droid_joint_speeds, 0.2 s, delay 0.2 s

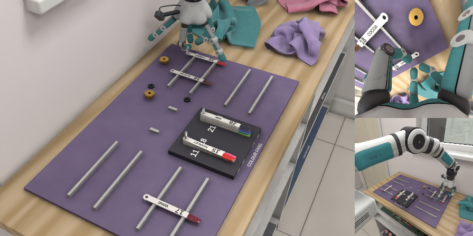R joints 26 72 56 0 53 69, 684 -299 45, -1 1 -100, -8 -100 -1, 23, tips 0 -19 132, 113 -37 129, 12 16 133, -11 16 132, -113 -36 129. Torso joints 753. Base. Camera 301 686 713, 30 -68 -67, -92 -40 1

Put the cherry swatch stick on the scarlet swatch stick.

[0.00, 0.01, -0.01, 0.00, 0.00, 0.00, 0.86, 0.000, 0.000, 0.000, 0.000, 0.000, 0.000, 0.000, 0.000, 0.000, 0.000, 0.000, 0.000, 0.000, 0.000, 0.000, 0.000, 0.000, 0.000, 0.00]
